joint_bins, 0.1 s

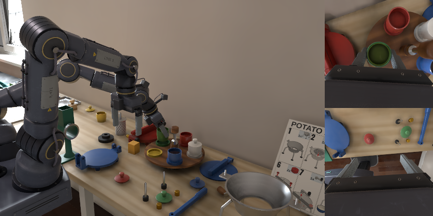R joints -13 -2 -15 114 -22 69 6, 339 -290 252, 0 0 -100, 0 -100 0, 110. L joints -33 78 3 44 -33 45 25, 646 -194 103, 42 -20 -88, -42 -91 1, 58. Torso joints 541. Base. Camera -332 -1048 687, 71 62 -34, 66 -75 1

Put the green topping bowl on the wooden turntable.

128 128 128 128 128 128 128 255 129 129 127 128 128 126 128 121 128 128 128 128
